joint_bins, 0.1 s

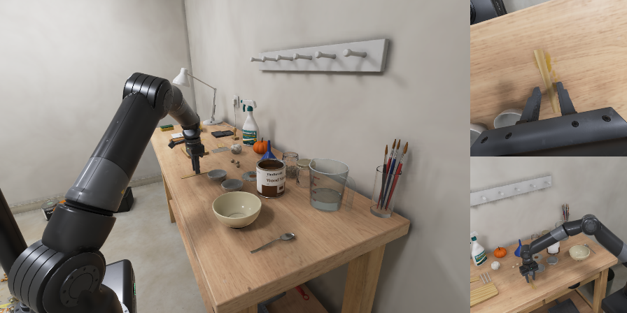R joints -40 43 22 78 -17 62 64, 447 545 26, 0 0 -100, -3 100 0, 32. Camera 234 -450 472, 35 86 -37, 92 -40 -6

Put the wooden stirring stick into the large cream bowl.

128 129 128 128 128 127 128 74
